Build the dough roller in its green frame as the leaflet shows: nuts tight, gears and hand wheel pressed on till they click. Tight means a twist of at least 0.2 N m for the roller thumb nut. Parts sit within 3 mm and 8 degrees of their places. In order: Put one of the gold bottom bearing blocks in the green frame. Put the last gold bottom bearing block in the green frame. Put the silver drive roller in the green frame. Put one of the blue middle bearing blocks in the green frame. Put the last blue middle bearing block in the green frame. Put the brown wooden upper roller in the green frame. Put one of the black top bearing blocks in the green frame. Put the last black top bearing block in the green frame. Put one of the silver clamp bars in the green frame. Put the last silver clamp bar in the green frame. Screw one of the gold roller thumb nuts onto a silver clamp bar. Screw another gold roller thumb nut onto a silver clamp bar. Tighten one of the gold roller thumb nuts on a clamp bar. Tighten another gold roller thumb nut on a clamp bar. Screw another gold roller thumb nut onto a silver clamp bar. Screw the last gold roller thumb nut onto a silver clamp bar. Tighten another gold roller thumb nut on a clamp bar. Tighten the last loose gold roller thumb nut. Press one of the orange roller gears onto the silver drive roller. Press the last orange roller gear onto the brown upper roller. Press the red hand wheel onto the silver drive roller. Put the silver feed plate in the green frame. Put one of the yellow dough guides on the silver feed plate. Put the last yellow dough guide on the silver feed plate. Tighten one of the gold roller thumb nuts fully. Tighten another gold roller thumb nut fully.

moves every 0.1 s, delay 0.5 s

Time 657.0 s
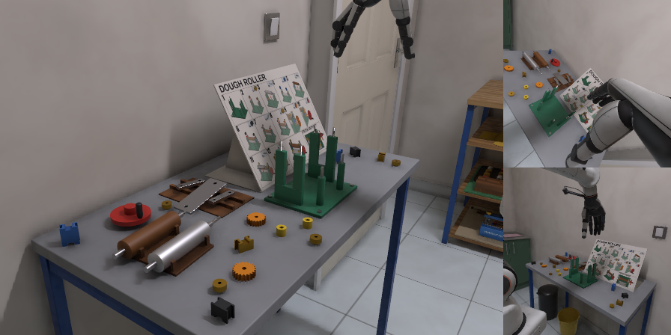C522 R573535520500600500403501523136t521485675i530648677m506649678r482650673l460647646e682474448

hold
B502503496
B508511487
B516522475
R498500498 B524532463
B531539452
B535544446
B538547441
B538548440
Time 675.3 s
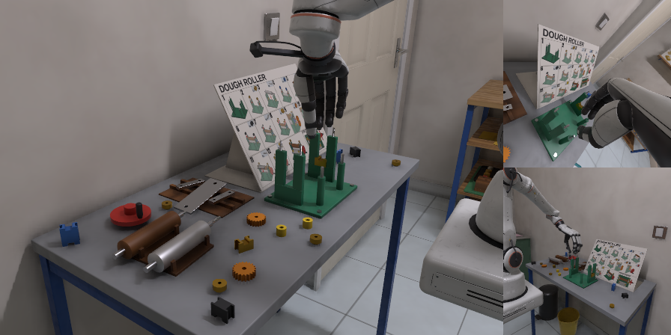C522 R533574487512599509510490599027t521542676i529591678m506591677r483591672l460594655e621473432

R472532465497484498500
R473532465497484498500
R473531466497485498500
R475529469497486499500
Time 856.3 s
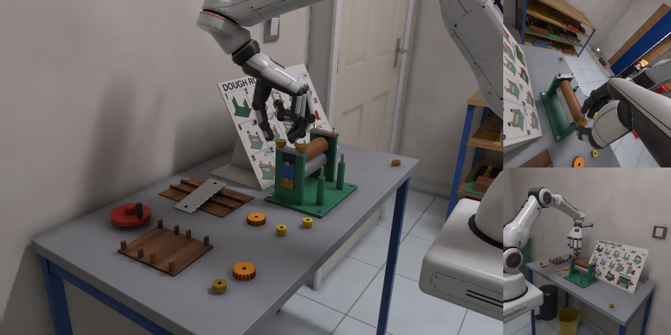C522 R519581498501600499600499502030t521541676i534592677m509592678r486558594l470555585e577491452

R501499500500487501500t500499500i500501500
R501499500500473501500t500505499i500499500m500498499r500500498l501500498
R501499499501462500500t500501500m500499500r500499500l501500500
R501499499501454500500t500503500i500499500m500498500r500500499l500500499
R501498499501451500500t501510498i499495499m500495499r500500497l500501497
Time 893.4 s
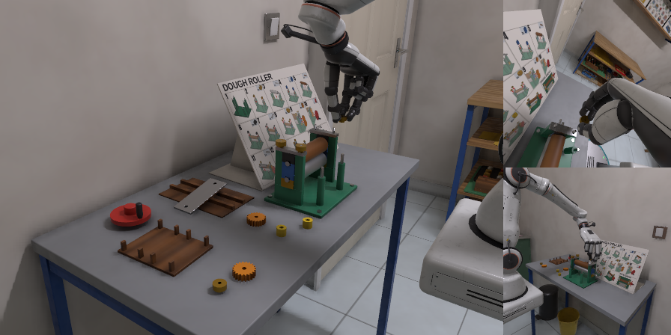C522 R556574525500600499573501568015t522549676i534585678m508585677r486560580l469559572e613475441

hold
R499502498501500500500
R498504497503500499500
R498506498
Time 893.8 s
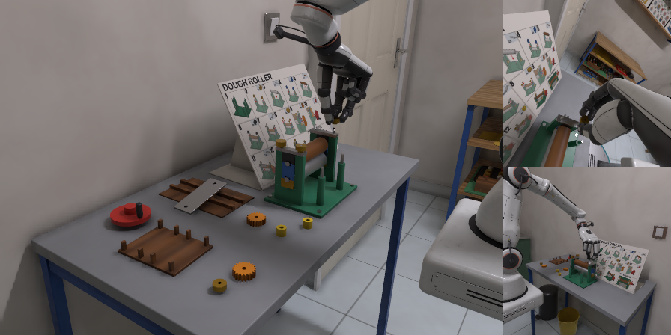C522 R554576524500600498573501568015t522549676i534585678m508585677r485561579l469559572e612475442

R500506499
R501507500
R501507500
R501507499
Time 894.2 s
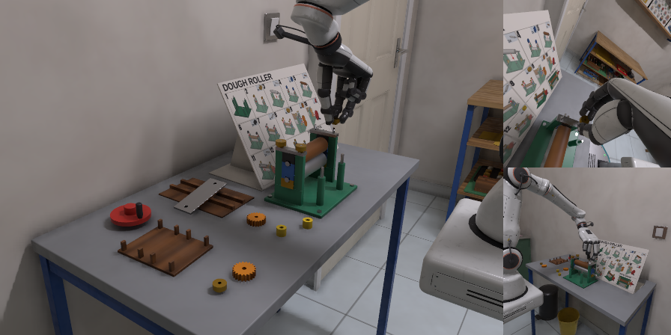C522 R554577524500600499573501568015t522549676i534585678m508585677r485561579l469559572e611475441

Rt499517495m501493498
hold
hold
R501502500
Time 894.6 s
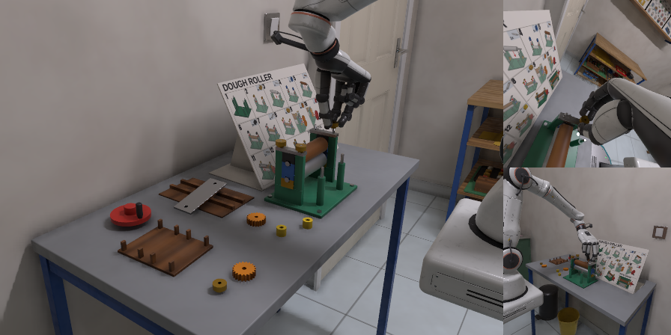C522 R553579523500600501573499568015t522549676i534585677m508585677r485561579l469559572e611475442

R501498500
R501495500
R501493500
R501494500
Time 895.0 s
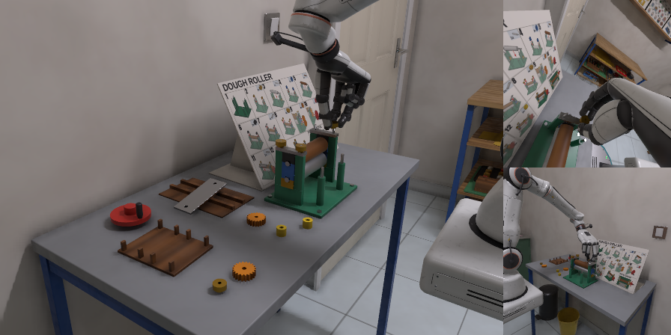C522 R553579523500600502573499568015t522549676i534584677m509585677r485561579l469559572e611475442

hold
R501499500
hold
hold
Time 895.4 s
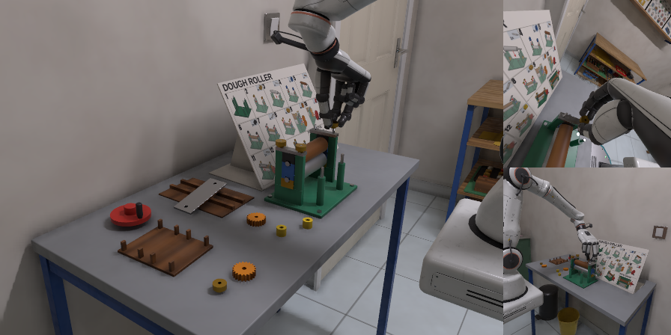C522 R553578523501600501573499568015t521549676i534585677m509586678r485561579l469559572e611475441

hold
hold
R501499500
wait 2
R502500501499500499500
R503501502498500499500
R502503502
R501505500
R500507499
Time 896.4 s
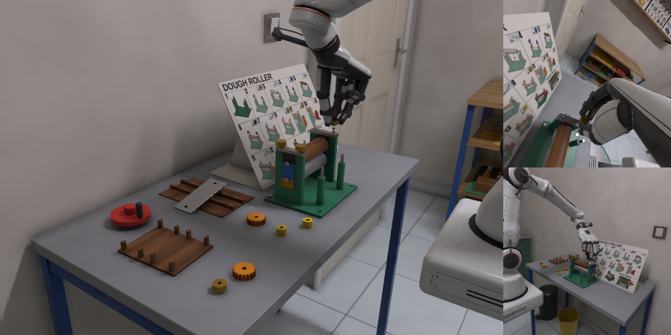C522 R554577523501600501573499568015t521549676i534585677m509586678r485561579l469559572e611475441

R500507500
R501505500
hold
hold
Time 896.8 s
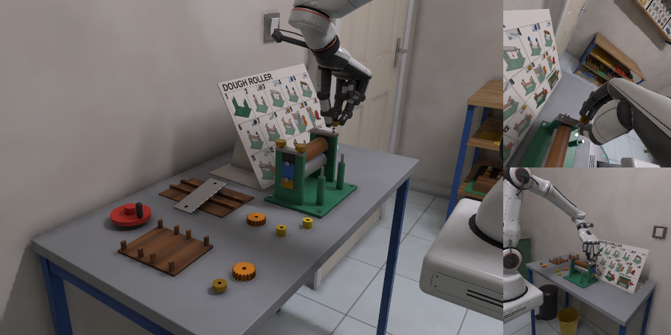C522 R554579524501600499573500568015t521549676i534585677m509586678r485561579l469559572e610475442

R501502500
R501505500500501500500
R501504500500510500500
R501501501500520500500
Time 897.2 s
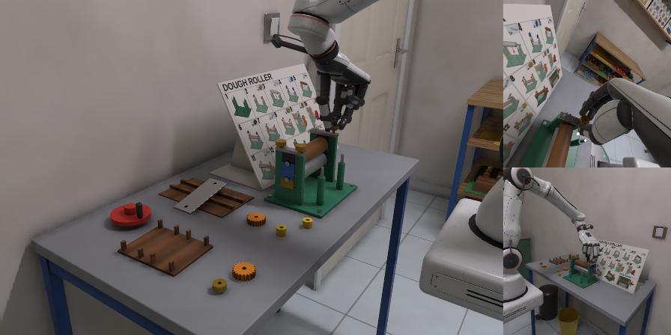C522 R554581524501600499573500568015t521549676i534585677m509586678r485561579l469559572e610475443

R501501501500529500500
R501500501500536500500
R501500501500538500500
R502501501500538500500
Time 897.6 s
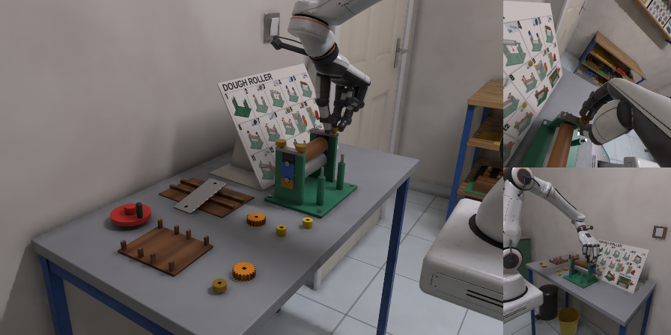C522 R554582524501600499577500564015t521549676i534585677m509586678r485561579l469559572e608476444

R502500501500533500500t502517495m500490496
R501500501500526501500t501513496i499494498m500493497
R501500500500515501500t501504499i500498500m500497499
R503500501499506500500t500499500i500501500m499500500
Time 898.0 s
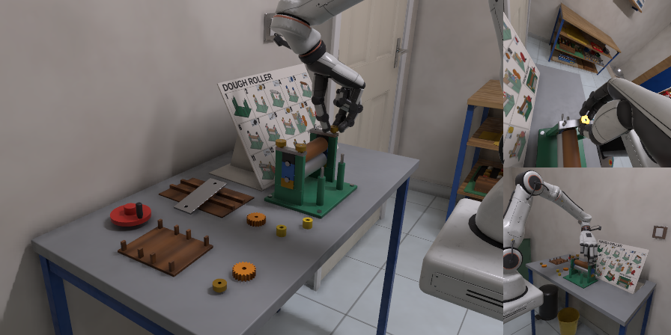C522 R554582524501600500598499520015t520549676i534584677m509586678r485561579l469559572e598481453

R509499505499501500500t500499500i500502500m500501500
R518499509500499500500t500499500i500503500m500502500
R524499507t501500499i500503500m500503500
R524500501500499500500t501500499i500505500m500505500r500499502l500499502
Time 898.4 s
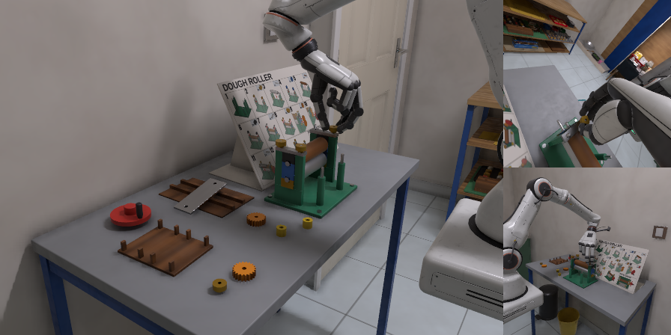C522 R554582525500600500598500481016t520548676i534584677m509587678r485561579l469559572e593485460

R521501492m500503500
R516501485t498502499r500497508l501497507
R506501480t496502499r500498506l501498505
R496500478t494501499i499501501l502497505
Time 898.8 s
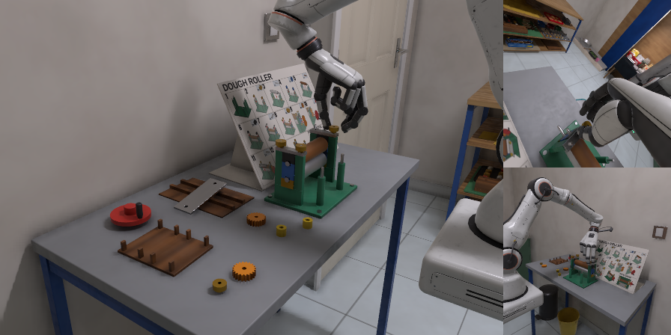C522 R560582527500600500598500481028t521539678i534587678m509589678r485561579l469559572e596483460

R487499483t493498500r500500503l501498504
R481500491t494494501
R480499502t496491502r500500503l501500503
R484498510t499489503r500500503
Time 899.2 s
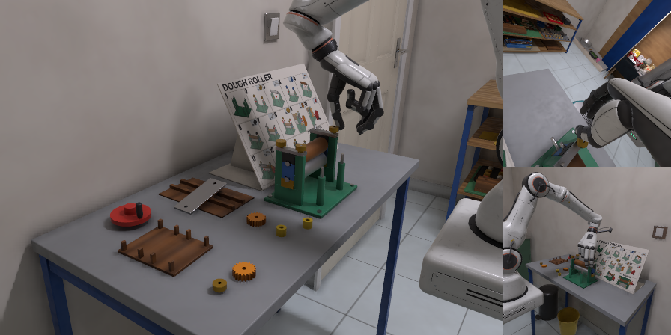C522 R566582523500600500598500481026t526544676i534591677m509592678r486558586l469556578e601480456

R491498516t503490503r500500503l501501502
R499499518t506493502r500500503
R508500517t507498501l500501501
R514499513t505502500
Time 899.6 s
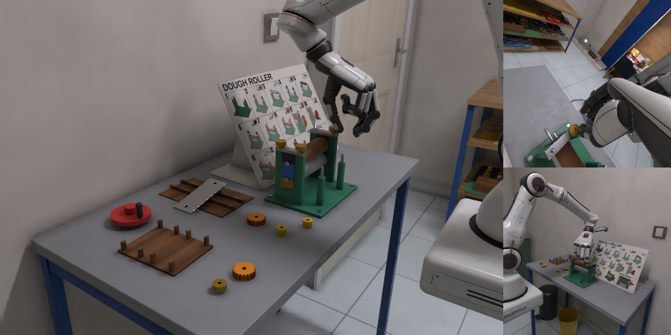C522 R560582519500600500598500482024t516547675i533592678m509592678r486558590l470554582e598481456

R518500504t503504499
R519501496t502506499
R515501488t500506499
R509501481t498506499
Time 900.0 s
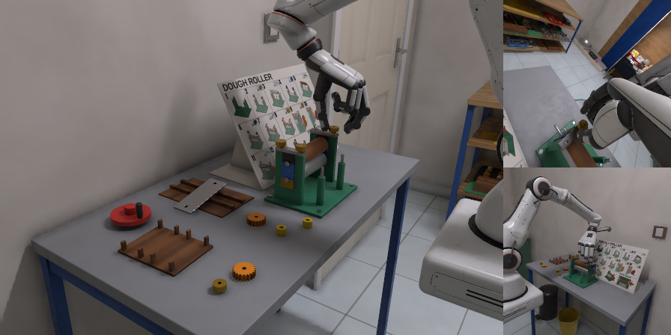C522 R558582526501600499598499482037t520534678i533592678m509592678r486558594l470555584e595484460

R499500479t495505499
R490499480t492501499
R483499488t492496500
R479499497t493492501
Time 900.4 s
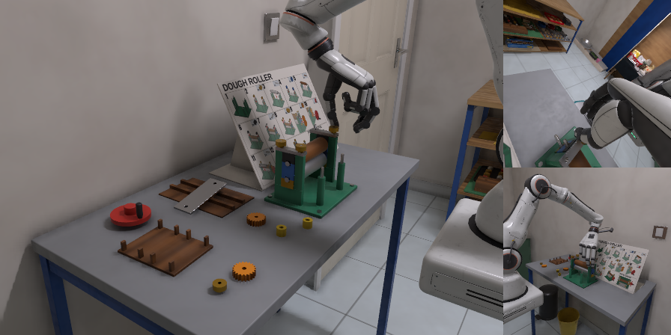C522 R565582526500600500598500482033t527538677i533592678m509592678r486558594l470555585e600481458

R482499507t496489502
R487498514t500488503
R496499518t504490503
R504499518t507495502
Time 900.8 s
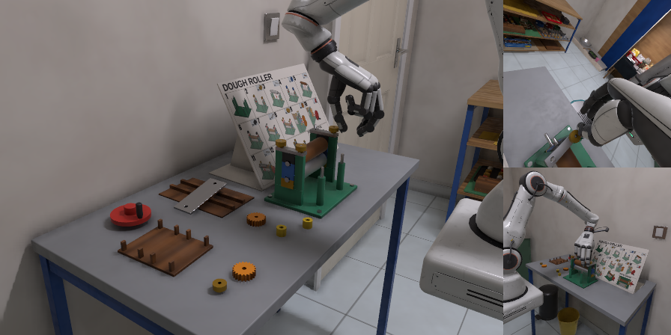C522 R563582519500600500598500481021t521550674i533592678m509592678r486558594l470555585e600480455

R512500514t507500500
R517500508t505504500
R519501499t503505499
R518501491t501507499
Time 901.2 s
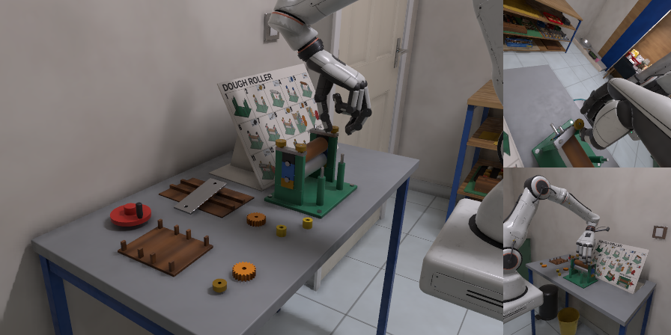C522 R557582523501600499598499482035t515536677i533592678m509592678r486558594l470555585e595483459

R511501483t499506499
R502500479t496506499
R492500479t493503499
R485499485t492498500
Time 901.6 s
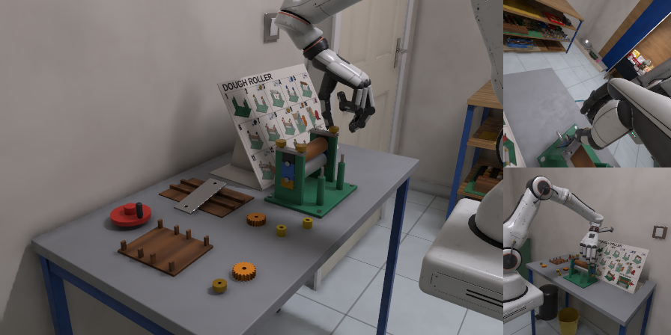C522 R563582527500600499598500482035t524536678i533592678m509592678r486558594l470555585e598482459

R481499495t493493501
R480499504t495490502
R484498512t499487503
R489498516t503487503
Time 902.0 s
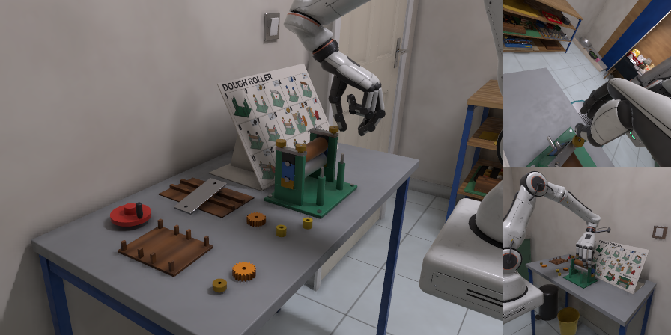C522 R565582520500600500598500481023t526548675i533592678m509592678r486558594l470555585e601480455

R496499512t507492502
R500500505t507497501
Rt503503500
Rt501505499
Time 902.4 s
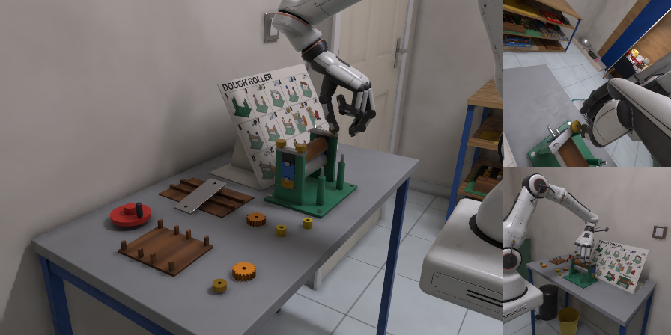C522 R558582521501600500598499482028t514543676i533592678m509592678r486558594l470555585e596482457

R500497499t500503499i500502500m500502500
R500490499
R500483497499498501500
R496485492496492502500
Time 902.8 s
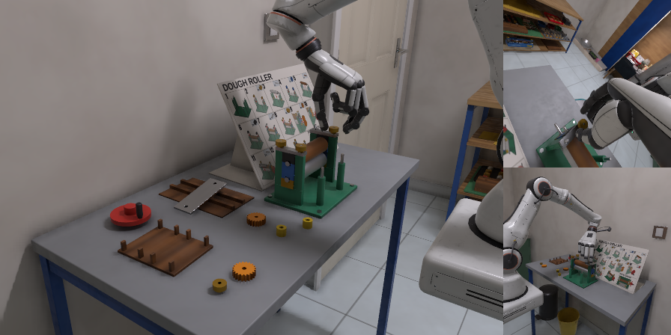C522 R556582524500600499598499482035t522536678i533592678m509592678r486558594l470555585e595484459

R491491487494487503500
R489496484493484503500
R489496483493483503500
R489496483492484503500
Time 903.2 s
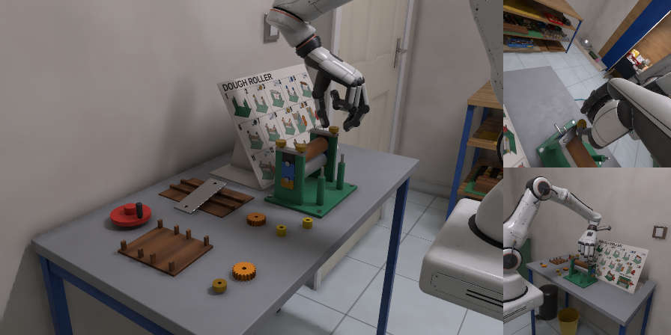C522 R556578524500600499599500483034t522539677i533594678m509594678r486558594l470555585e596483458

R489496483492484504500
R489497484492484504500
R489497484493484504500
R488497484493484504500
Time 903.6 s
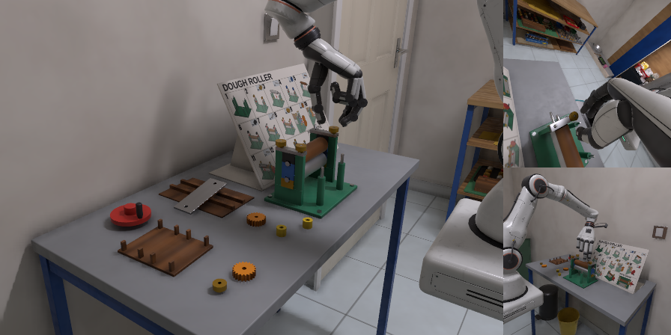C522 R551575517497599489600504505034t522539677i533594678m509594678r486558594l470555585e597481454

R488496484492484504500
R488496484492484503500
R489497484493484503500
R489497484493483504500
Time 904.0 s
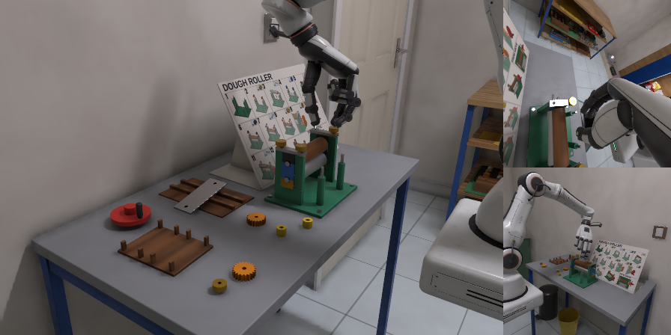C522 R546574509496597476595511529034t522539677i533594678m509594678r486558594l470555585e599480451

R488497484492483504500
R488496484492484504500
R488496484492484504500
R488497483492485504500
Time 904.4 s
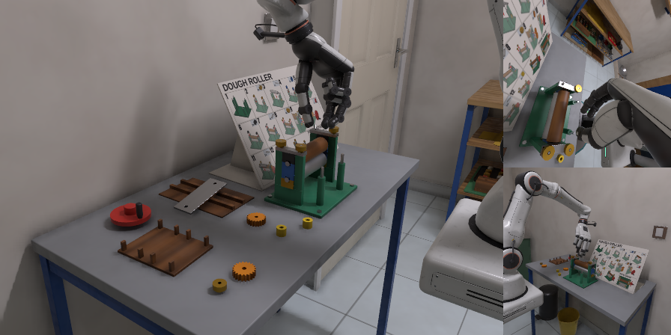C522 R540573502499593464585520549034t522539677i533594678m509594678r486558594l470555585e599479449

R488497483493484504500
R488498484493484505500
R489499485493484505500
R490500484493484505500
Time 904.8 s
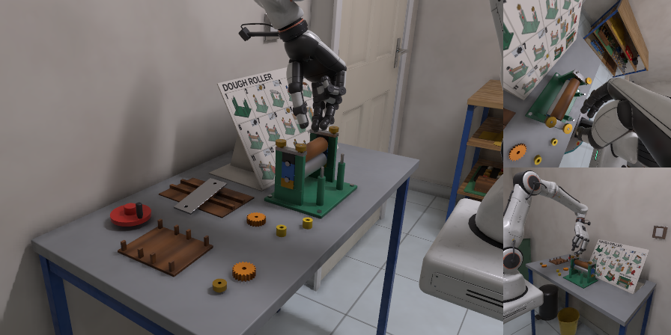C522 R535571494505588453568531566034t522539677i533594678m509594678r486558594l470555585e599479447

R490501484493484505500
R491503485494484506500
R491505485494484506500
R492505485494485506500
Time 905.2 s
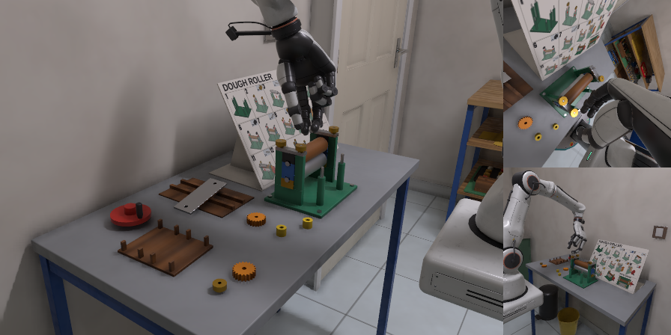C522 R529571487513583446548542577034t522539677i533594678m509594678r486558594l470555585e599479446

R493506486494485506500
R493506486495484507500
R493507486495484507500
R493507485494484507500
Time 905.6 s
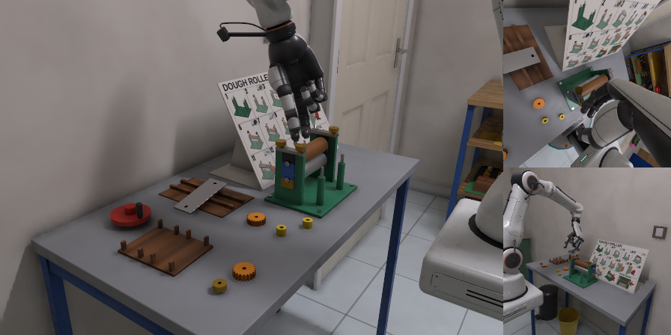C522 R525572480521579442524553581034t522539677i533594678m509594678r486558594l470555585e599478445

R493507486494485507500
R493506486495485507500
R493506486495484507500
R493506486495484507500
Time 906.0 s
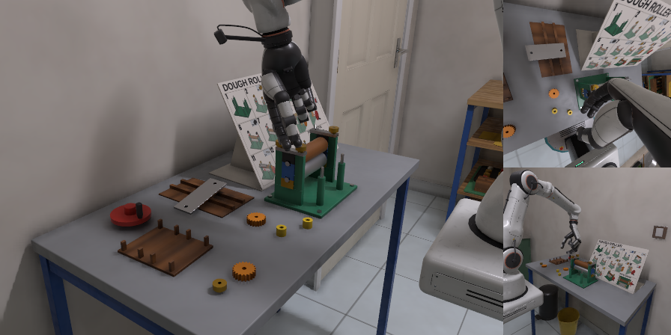C522 R522575473529576442499561579034t522539677i533594678m509594678r486558594l470555585e599478443

R493506486496485507500
R493506486496484507500
R493505487496485506500
R496503492498491504500
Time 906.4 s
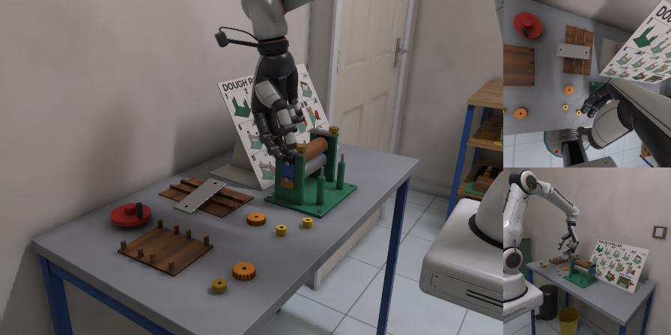C522 R518578467537574444474566570034t522539677i533594678m509594678r486558594l470555585e599478443

hold
hold
hold
hold
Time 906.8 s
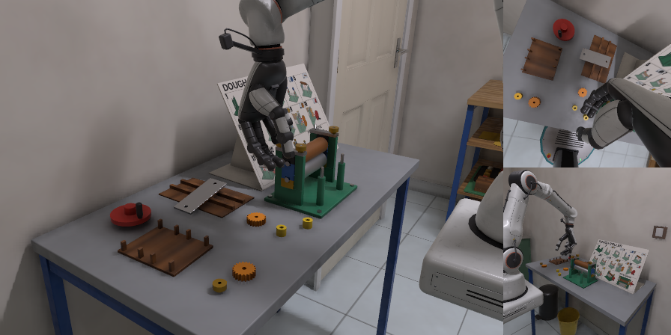C522 R515581462544574449453567557034t522539677i533594678m509594678r486558594l470555585e598478442

R498502494498493503500
R494504489497486505500
R492504486497483506500
R493503486498483507500
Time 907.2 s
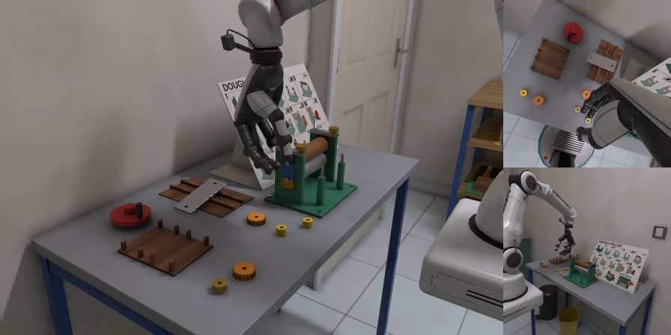C522 R515581461544575450450567556034t522539677i533594678m509594678r486558594l470555585e598478442

R493504487498483507500
R493504487497483507500
R493504487497484507500
R494503487497484507500
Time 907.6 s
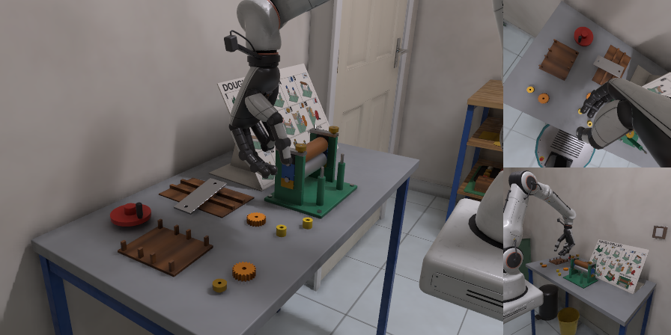C522 R513583458547575454440566546034t522539677i533594678m509594678r486558594l470555585e598478442

R494504486497483507500
R494505486497483507500
R494505486497484507500
R494505486497484507500
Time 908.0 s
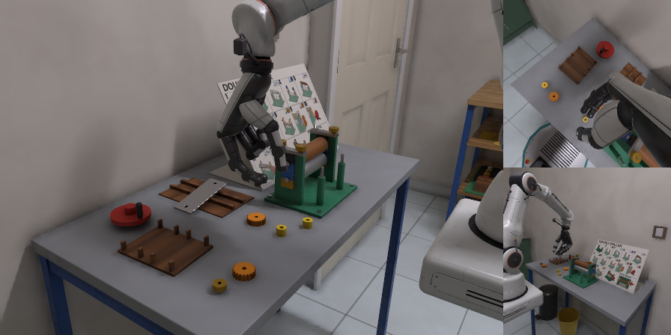C522 R509585452551579466423559523034t522539677i533594678m509594678r486558594l470555585e596479441

R494505486497484507500
R493506485497484508500
R493506485497484508500
R494507486497484508500
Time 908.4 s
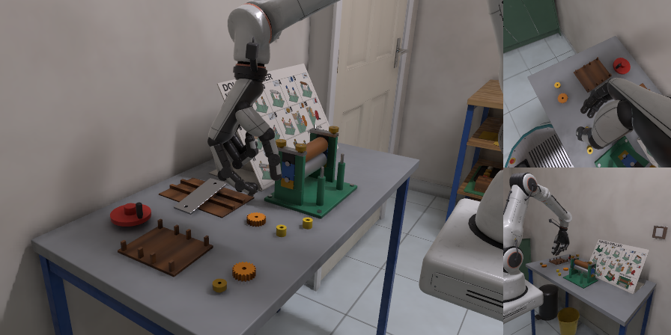C522 R505588447551583476415552499034t522539677i533594678m509594678r486558594l470555585e594480440

R494507486497484508500
R494507485497484508500
R494506485497484507500
R494507485497484507500
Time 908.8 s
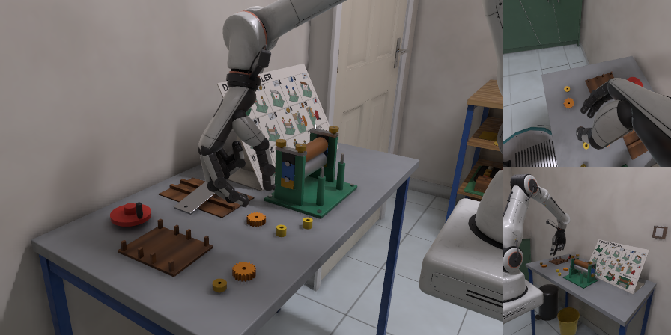C522 R501591441547587485413542475034t522539677i533594678m509594678r486558594l470555585e592480440

R494507486497484507500
R494507486497484508500
R494507486497484508500
R494506486497484508500
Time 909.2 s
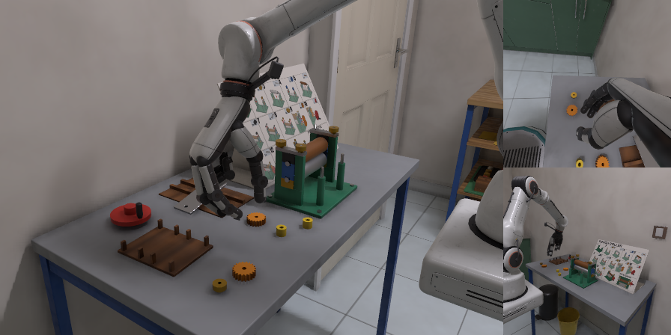C522 R498594435540591492417533455034t522539677i533594678m509594678r486558594l470555585e590481439

R494506486497483507500
R494507487497484507500
R495508487497484507500
R495507487497484507500
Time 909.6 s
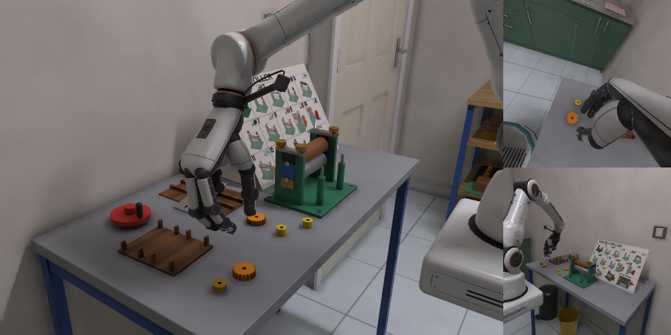C522 R494598429532595498428523434034t522539677i533594678m509594678r486558594l470555585e586483439

R494507486497484508500
R494507486497484508500
R494507487498483507500
R494507487498484507500
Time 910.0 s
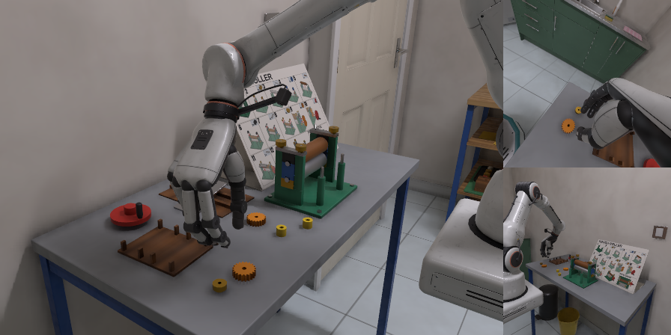C522 R490602422520598502448512415034t522539677i533594678m509594678r486558594l470555585e580486438

R495506488497486506500
R496505491498488505500
R499503495499493503500
R500501498499497501500
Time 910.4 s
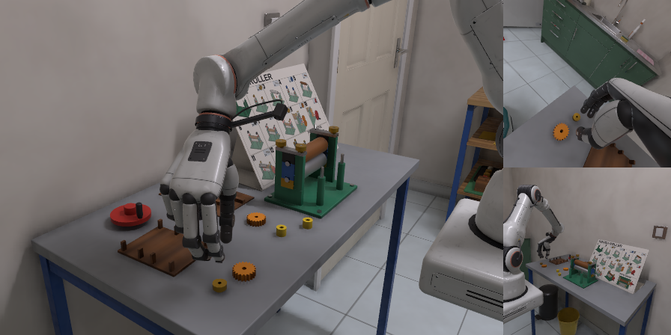C522 R486605417508600502471504404034t522539677i533594678m509594678r486558594l470555585e575489437

hold
hold
hold
R502499500
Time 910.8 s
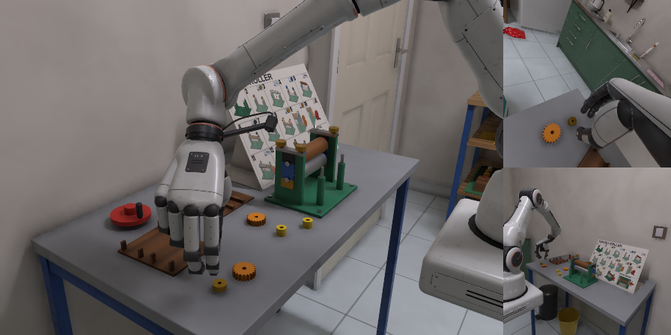C522 R483608412500600501488501401034t522539677i533594678m509594678r486558594l470555585e572492436

hold
R502498500500500501500
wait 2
R501499501
hold
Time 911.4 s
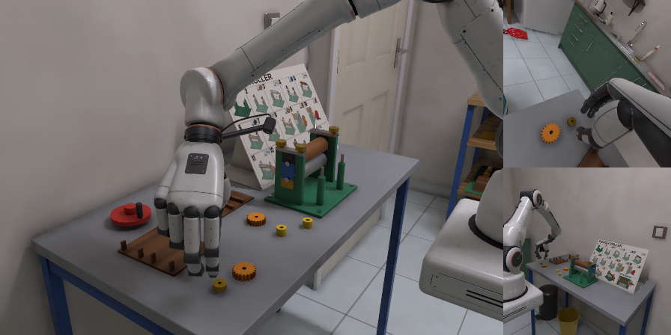C522 R483608412500600500489500401034t522539677i533594678m509594678r486558594l470555585e571492437

hold
R506505500
R511511499
R512516499
R510518500
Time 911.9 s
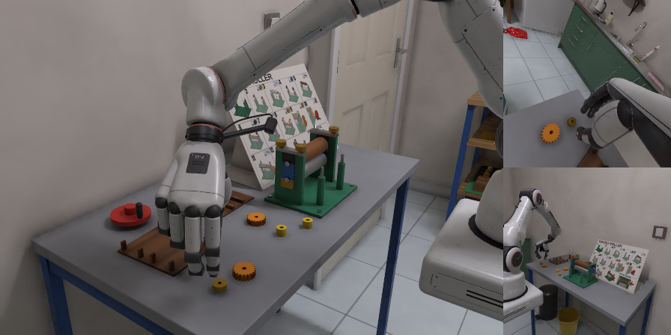C522 R483608412500600500489500401034t522539677i533594678m509594678r486558594l470555585e572492437

R506518500
R502515500t500503500i500496500m500497500
R501509500t500505500i500494500m500494500
Rt500505500i500493500
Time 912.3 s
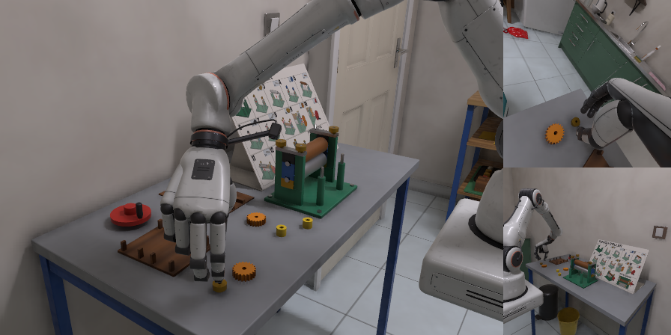C522 R486611412500600500488500401034t522539677i533594678m509594678r486558594l470555585e572492437

Rt499505500i500493500m500494500
Rt499504500i500493500m500494500
Rt500504500i500493500m500494500
Rt500501499i500497499m500499499
